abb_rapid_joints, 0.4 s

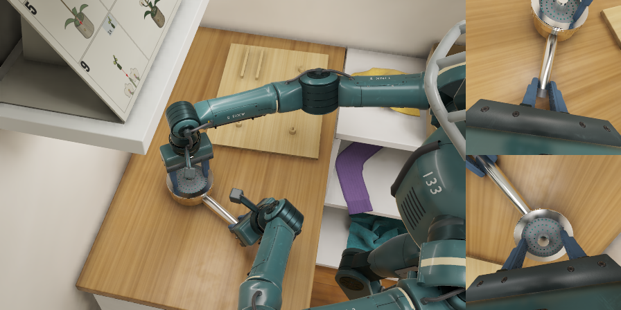R joints 79 -4 -72 34 -112 91 -94, 604 -25 55, 0 -1 -100, 76 65 -1, 66. L joints 87 32 -113 117 -142 58 80, 459 45 21, 53 -25 -81, -43 -90 0, 22. Torso joints 395. Base. Camera 283 620 1077, 19 -58 -80, -95 -31 0
T_ROB_R: MoveAbsJ [78.7,-4.3,-72.1,34.1,-111.9,91.2,-94.0], vmax, fine, tool0;
T_ROB_R: g_MoveTo 66.0;
T_ROB_L: MoveAbsJ [87.1,31.7,-112.8,117.0,-141.5,57.8,80.3], vmax, fine, tool0;
T_ROB_L: g_MoveTo 22.2;
Set_torso [395.4];
Set_base [0.0,0.0,0.0];

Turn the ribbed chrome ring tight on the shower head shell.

T_ROB_R: MoveAbsJ [78.0,-4.8,-69.7,33.6,-114.7,92.0,-45.8], vmax, fine, tool0;
T_ROB_R: g_MoveTo 72.8;
T_ROB_L: MoveAbsJ [87.2,31.6,-112.8,117.0,-141.4,58.0,80.2], vmax, fine, tool0;
T_ROB_L: g_MoveTo 0.0;
Set_base [-0.2,0.0,0.0];
